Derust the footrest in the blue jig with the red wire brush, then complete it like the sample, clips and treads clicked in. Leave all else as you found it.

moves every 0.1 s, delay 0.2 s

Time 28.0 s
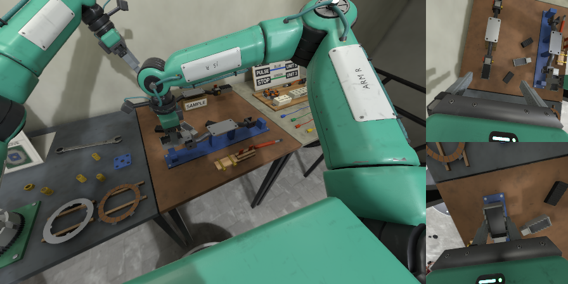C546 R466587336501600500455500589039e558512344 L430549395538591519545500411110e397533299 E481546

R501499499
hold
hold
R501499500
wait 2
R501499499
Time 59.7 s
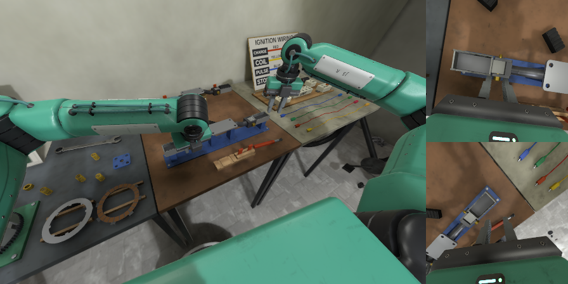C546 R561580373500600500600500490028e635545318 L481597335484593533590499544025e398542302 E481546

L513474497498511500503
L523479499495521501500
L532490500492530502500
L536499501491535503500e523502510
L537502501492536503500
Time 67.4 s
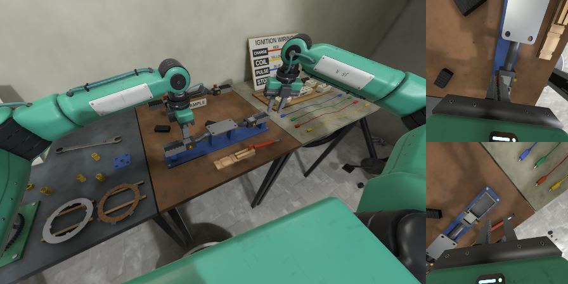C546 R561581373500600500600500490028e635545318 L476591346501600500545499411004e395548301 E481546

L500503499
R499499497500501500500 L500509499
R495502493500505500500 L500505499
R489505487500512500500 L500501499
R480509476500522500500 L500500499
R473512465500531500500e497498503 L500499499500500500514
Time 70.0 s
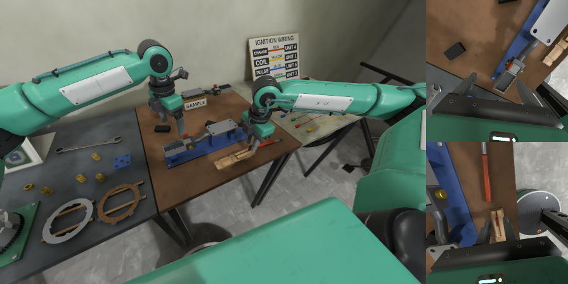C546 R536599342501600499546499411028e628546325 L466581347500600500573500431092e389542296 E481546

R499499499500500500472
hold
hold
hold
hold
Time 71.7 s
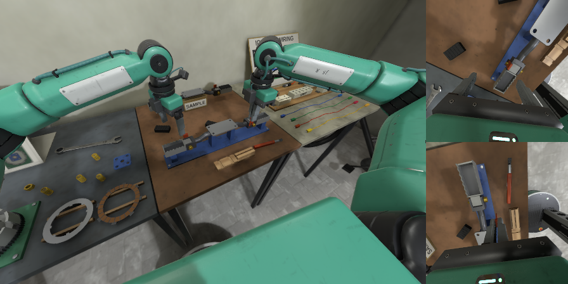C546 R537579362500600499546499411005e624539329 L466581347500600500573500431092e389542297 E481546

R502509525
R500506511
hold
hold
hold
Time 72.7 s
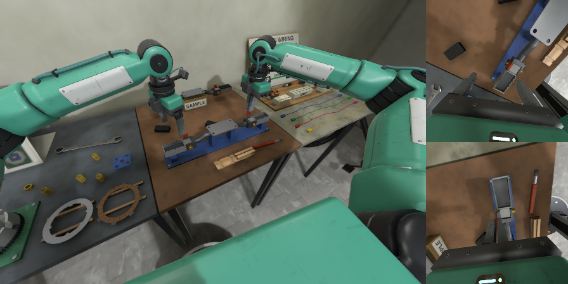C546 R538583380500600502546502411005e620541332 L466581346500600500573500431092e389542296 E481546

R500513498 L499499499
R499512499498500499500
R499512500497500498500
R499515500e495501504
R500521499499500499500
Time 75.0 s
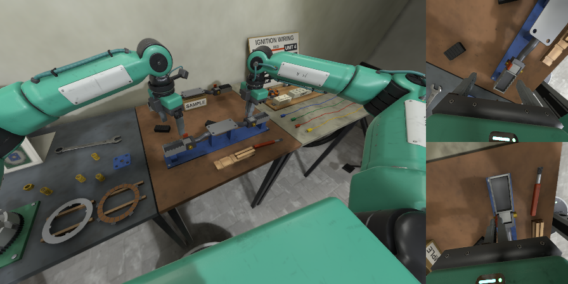C546 R538590380501600499546499411005e619543333 L466580347500600500573500431092e389542297 E481546

R499500499
R499499499500500500514
hold
hold
hold
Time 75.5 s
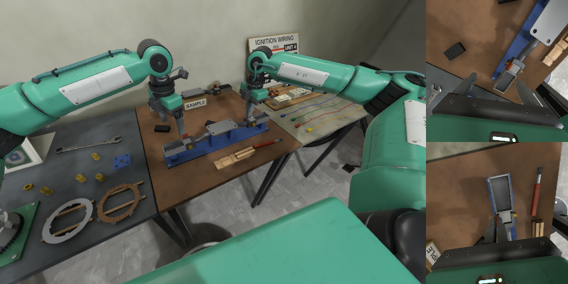C546 R538590380501600499546499411013e619543333 L466580347500600500573500431092e389542297 E481546

R500497499
R500491499
R498484499500499500540
R493482500500495500540
R485485501500490500540
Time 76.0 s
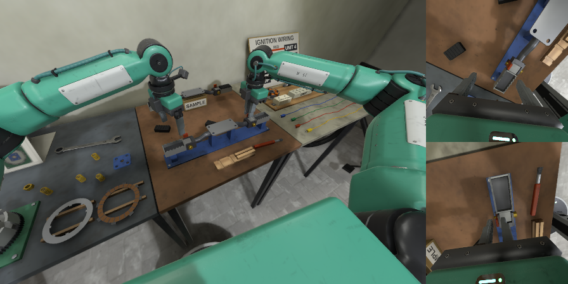C546 R538589380501600499546499411019e619542333 L466580347500600500573500431092e389542296 E481546

R469492503500479500540
R455499506501470500529e463495523
R448510507501465500500e457499525
R448519507501464500500e457504523
R453529506500467500500e460510520
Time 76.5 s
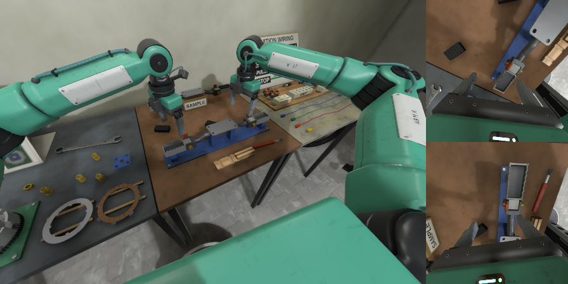C546 R527584381501600499569499428092e609540339 L466581347500600500573500431092e389542296 E481546

R459532506500472500500
R470528504500479501500
R480518502501486501500
R491508500
R496502499501498500500
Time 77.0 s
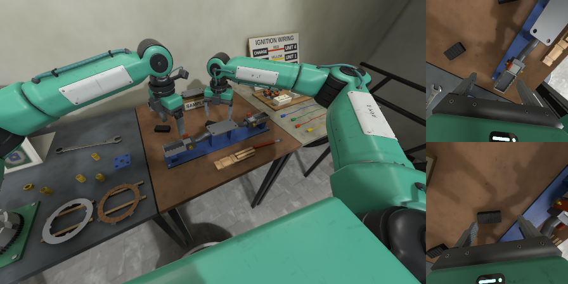C546 R504597384501600499597499474092e591544348 L466581346500600500573500431092e389542296 E481546

hold
R500499499
hold
hold
hold
R501498499
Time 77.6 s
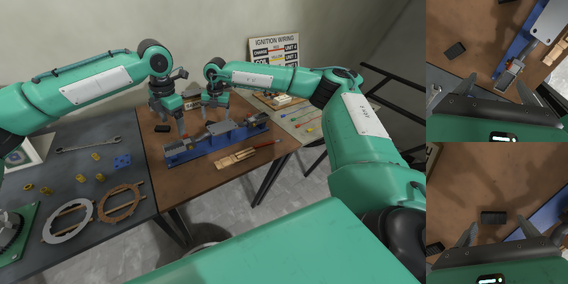C546 R502600385500600500598500480092e589545349 L466581346500600500573500431092e389542296 E481546

hold
hold
hold
R495506498500508500500
R491513498499516500500
R492517498499514500500
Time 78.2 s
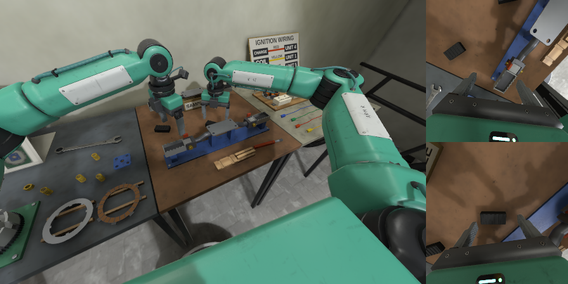C546 R502600385500600500598500480092e589545348 L466581346500600500573500431092e389542296 E481546

R495515499500508500460
R498509499501503501460
R499503499501501501460
R500499499500500500460
R500499498500500500490
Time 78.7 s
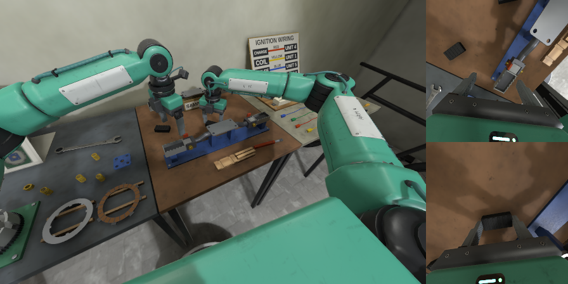C546 R499607385500600500593500462064e587548349 L466581346500600500573500431092e389542296 E481546

R500499499500500500490
R500499499500500500490
hold
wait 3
R502491498500499500500
R506482498500497500500
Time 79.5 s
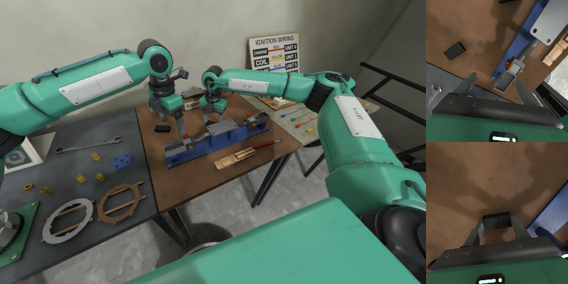C546 R499607385500600500593500462063e587548349 L466581346500600500573500431092e389542296 E481546

R518471498500491500500
R532465497500485500500
R541461496500482500500
R543461495500480500500
R545464495500479500500e532488483
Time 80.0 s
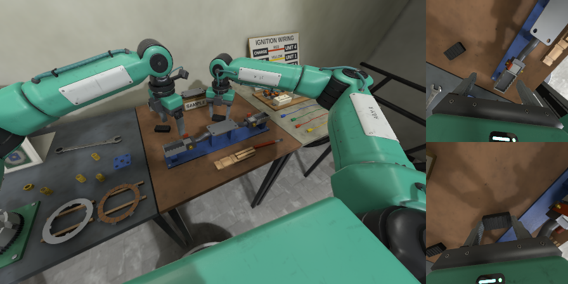C546 R509595384499600499597500477063e594545347 L466581346500600500573500431092e389542296 E481546

R548468495500478500500
R552478495500476499500
R555488494500474499500
R554498495500474499500
R548503495500477500500
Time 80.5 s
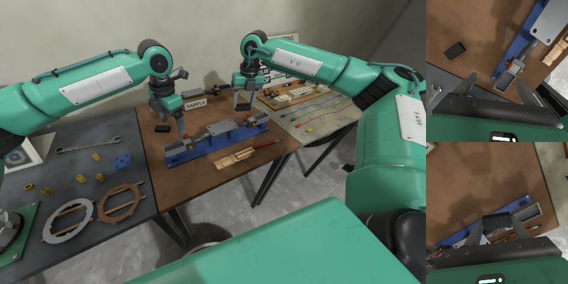C546 R534580383499600500598501518063e613540337 L466581347500600500573500431092e389542297 E481546

R534510496499484500500
R519513497499491500500
R507509498500496499500
hold
hold
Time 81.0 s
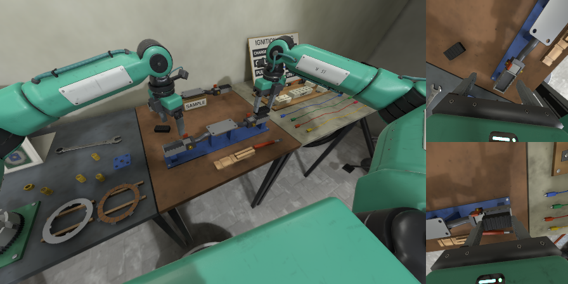C546 R552583382499600498589502545063e627545326 L466581347500600500573500431092e389542297 E481546

hold
hold
hold
R499499499
R498499499
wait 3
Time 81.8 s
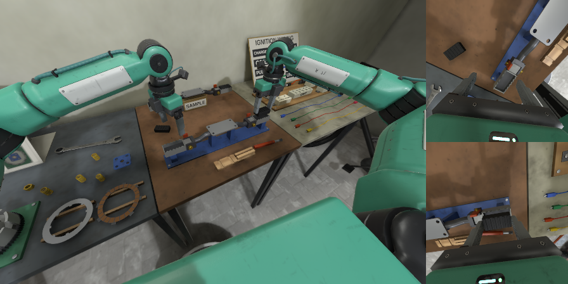C546 R553584381499600499589501546063e628546326 L466581347500600500573500431092e389542296 E481546

R500500499501499501500
R500503499
R500506499
R500508499
R500509499e500500500
R500510498
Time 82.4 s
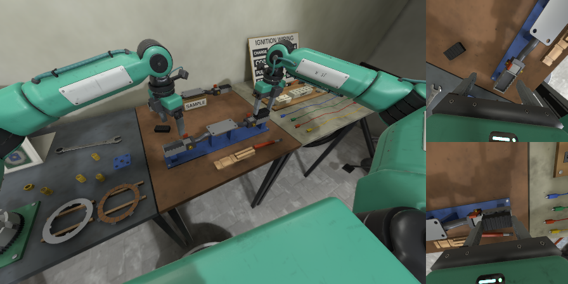C546 R553587382498600500588502547065e628546326 L466581347500600500573500431092e389542296 E481546

R499510498
R499512498
R499514499
R499519499
R499520499
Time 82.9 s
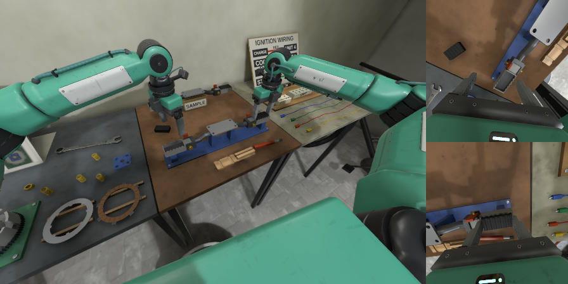C546 R553591382499600500588501547067e629547326 L466581347500600500573500431092e389542297 E481546

R499520499
hold
hold
R499515499
R499510499
R499505499
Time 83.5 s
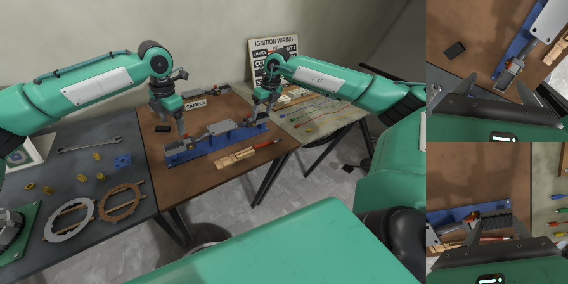C546 R553592383499600500588501547068e628548327 L466581347500600500573500431092e389542298 E481546

R499500499
R499498499
R499496499
R499496498501500501500
hold
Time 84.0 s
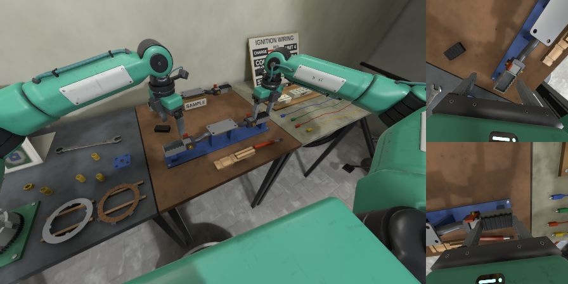C546 R553591382499600499588501547068e628547326 L466581347500600500573500431092e389542297 E481546

hold
R499496499
R499498499
R499504499
R499509498 L499500499500499500500
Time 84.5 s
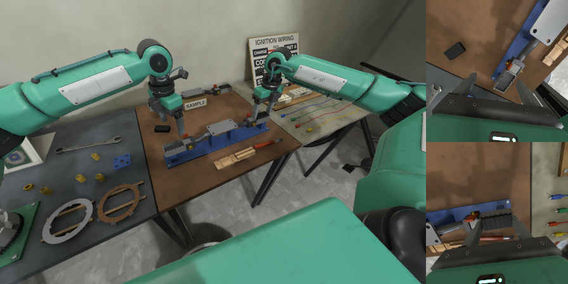C546 R553591381499600500588501547068e629547325 L466581346500600500573500431092e389542296 E481546

R500505499 L495500504500497500500
R500501499 L491502510500493500500
R500500499 L483507519500487500500
R499499499500500501511 L476512526500482500500
L472517530501479500500
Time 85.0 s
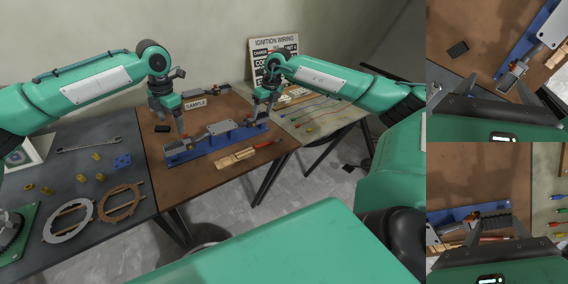C546 R553591382499600500588501547068e629548326 L464581349500600500576500435092e389542297 E481546

L471521531501478500500
R500494498 L471522532500478500500
R499488497 L471522532500478499500e503510503
R497480495500500499500 L472521530501479500500e504508503
R494476493e493490505 L474519527501480500500e505508504
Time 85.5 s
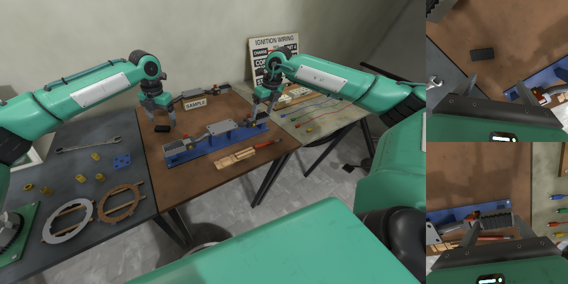C546 R553590381498600500588502547079e629548325 L449591366500600499595500470092e387547296 E481546

R493478492500500499500e494489504 L481514520501485500500
R495485493e496493503 L488509513501491500500
R498493495500500499500 L495504506501496500500
R499497497 L498500501
L499499498500500500500
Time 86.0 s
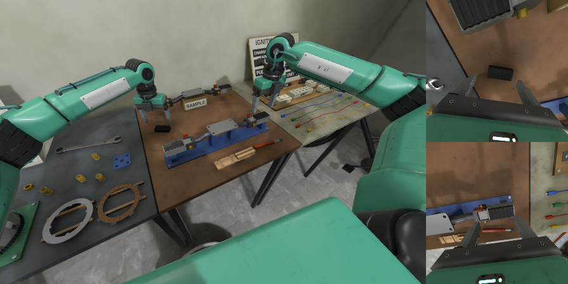C546 R551581379499600500588501547079e628544326 L439600377500600500600500497092e389551298 E481546

L499499498
L500500499
L502503499
L504507498500501500500
L506512497
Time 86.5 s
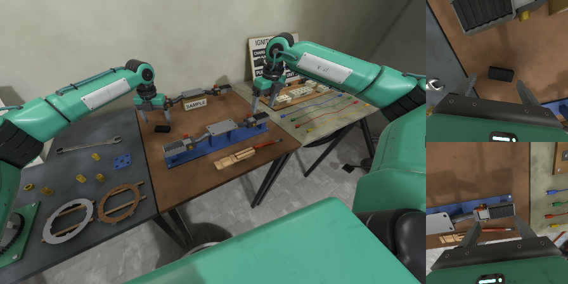C546 R551581378500600500588500547079e627544326 L439600377500600500600500497092e389551298 E481546

L506515498500501500500
L504514499
L501510499
L499505498
L499501498
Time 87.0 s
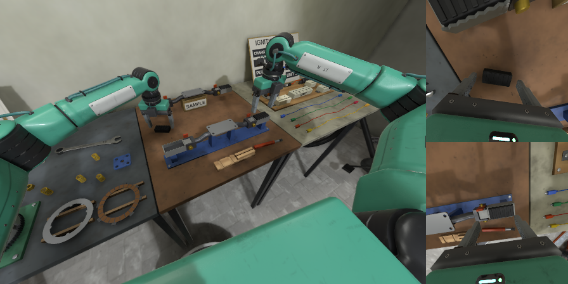C546 R551581378500600500588500547079e627544326 L441607377500600500600500496092e390555298 E481546

hold
L500499499500500500460
L500499499500500500460
L499499499500500500460
L499499499501500500460
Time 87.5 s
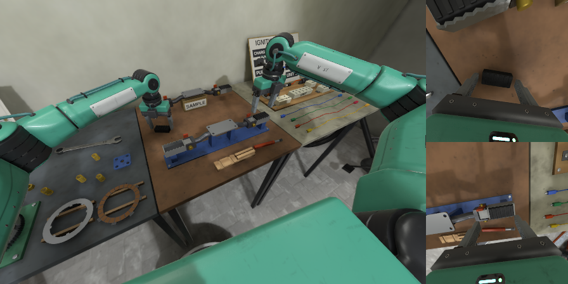C546 R551581378500600500588500547079e627544326 L441608377500600500600500496084e390555298 E481546

L499499499501500500490
L499499499500500500490
L500499499500500500490
hold
hold
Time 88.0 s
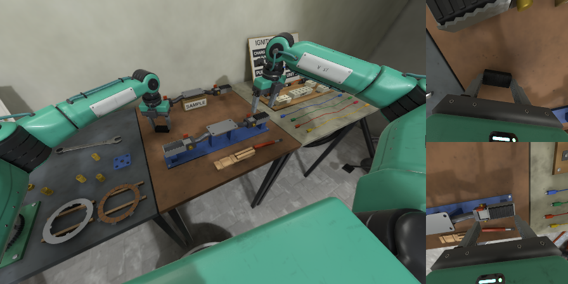C546 R551581378500600500588500547079e627544326 L441608377500600500600500496063e390555298 E481546

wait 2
L500492498
L501484495
L506474487500496500500
L512468478500493500500
L516464471500490500500e494481495
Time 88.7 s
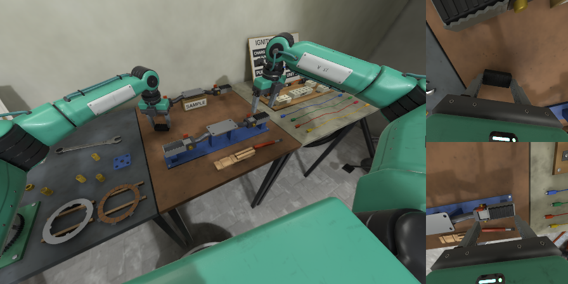C546 R551581378500600500588500547079e627544326 L442604376500600500600500496063e390554298 E481546

L518463466500489500500
L520466463499487500500
L522470461499487500500
L524480457499486500500
L525491455500484499500e495493496
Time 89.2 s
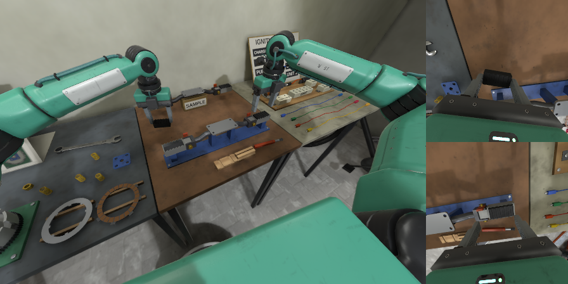C546 R551580378500600500588500547079e627543326 L451586360500600500599500516063e386545295 E481546

L525499455500484499500
L523503458499486499500
L518505468499489500500
L512504480500493500500
L506502490500496499500
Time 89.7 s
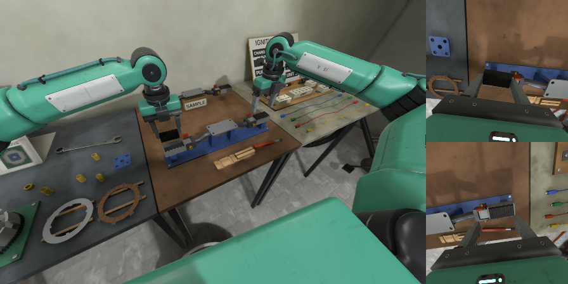C546 R551581378500600500588500547079e627544326 L464584339500600499591500541063e384542293 E481546

hold
hold
hold
L499502499
L498506499
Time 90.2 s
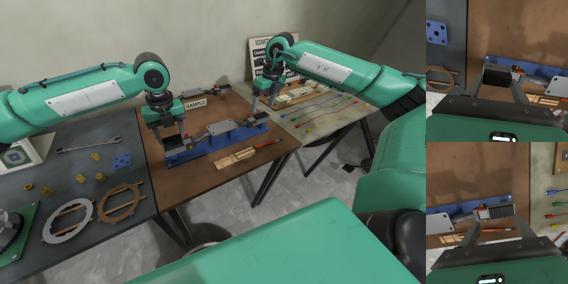C546 R551581378500600500588500547079e627544326 L466585336501600499589500545063e384543293 E481546

L498509499
L499509499
L500509499
L500510499
L499512499
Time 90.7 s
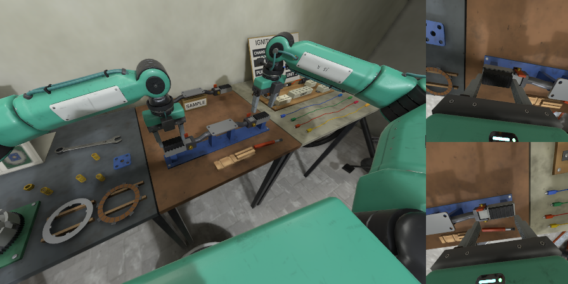C546 R551581378500600500588500547079e627544326 L466588336500600499589500545065e383545293 E481546

L499512499
L499515499
L499521499
L499522499
hold
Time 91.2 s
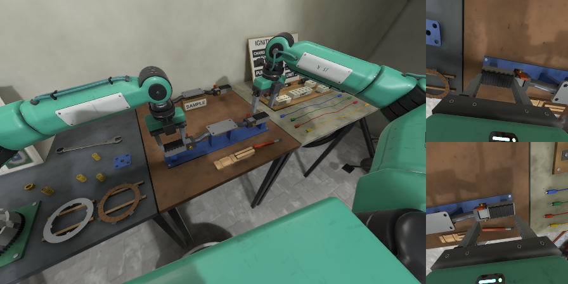C546 R551581379500600500588500547079e627544327 L466592336500600500589500545067e383547294 E481546

hold
L499500501
hold
hold
hold
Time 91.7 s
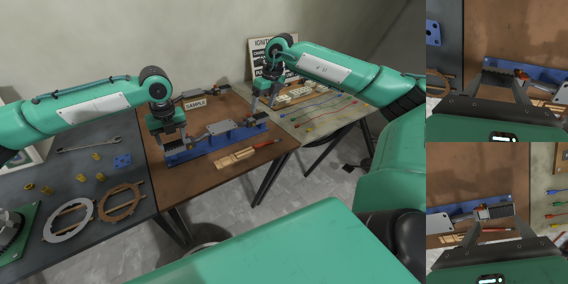C546 R551581379500600499588500547079e627544327 L466592336500600498589500545068e383547294 E481546

R500499498
hold
L499501500501498500500
L499500500
L499498500
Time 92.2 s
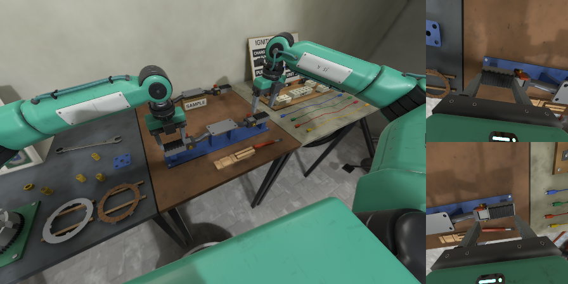C546 R551581379500600500588500547079e627544326 L466592336500600499589500545068e384547294 E481546

L499497500
hold
hold
L499504500
L499510500
L499507500501499500500
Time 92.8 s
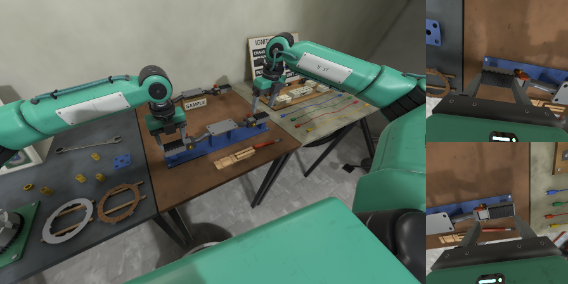C546 R551581378500600500588500547079e627544326 L466592336500600499589500546068e383547294 E481546

L499502500
L499501500
L499501500501499500511
hold
L499500500
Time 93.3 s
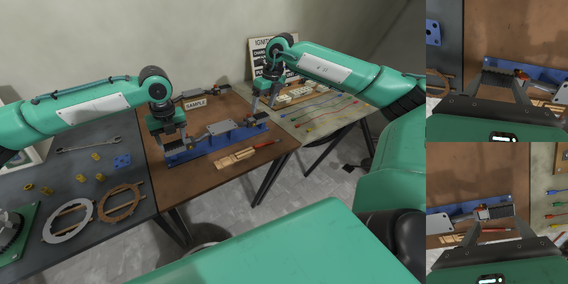C546 R551581379500600500588500547079e627544326 L466592336500600499589500546070e383547294 E481546

hold
L499497498
L499493498
L499488497500500500521
L498479493
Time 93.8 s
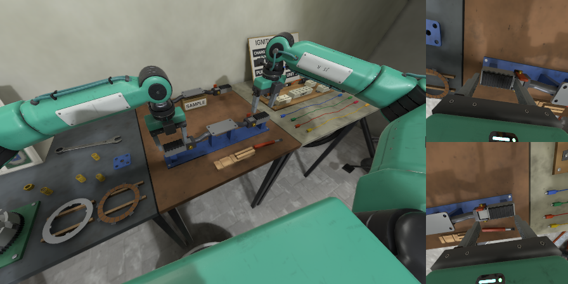C546 R551581378500600500588500547079e627544326 L466592336500600500589500546079e383547294 E481546

L497471488
L494467483
L494469480e492481491
L495475484e494481492
L497484489e496485494
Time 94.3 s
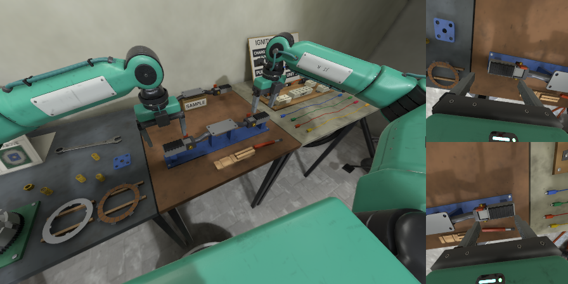C546 R551581378500600500588500547079e627544326 L464579331500600500589500546100e382542292 E481546

L498493494500500500500e497492496
hold
hold
hold
hold
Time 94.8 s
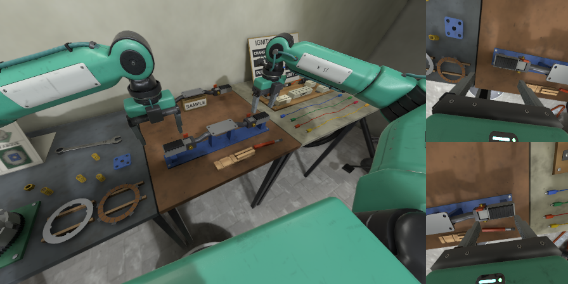C546 R551581379500600500588500547079e627544326 L463574327500600500589500546100e380535289 E481546

hold
hold
hold
hold
hold
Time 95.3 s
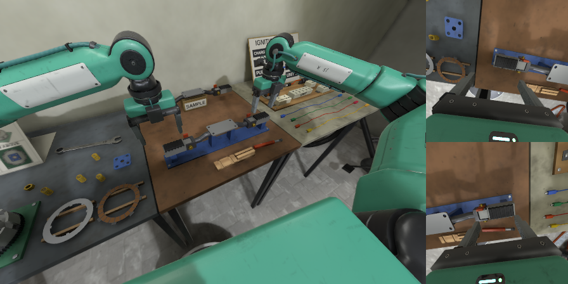C546 R551581378500600500588500547079e627544326 L463574327500600500589500546100e380535289 E481546

hold
hold
hold
hold
hold
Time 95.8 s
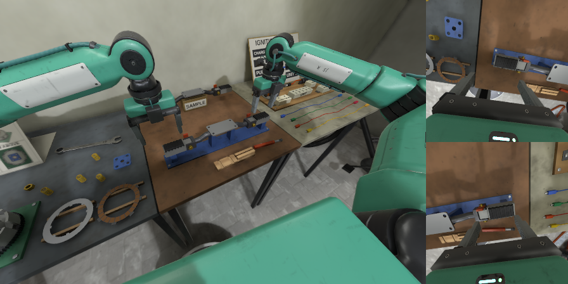C546 R551581378500600500588500547079e627544326 L463574327500600500589500546100e380535289 E481546

done
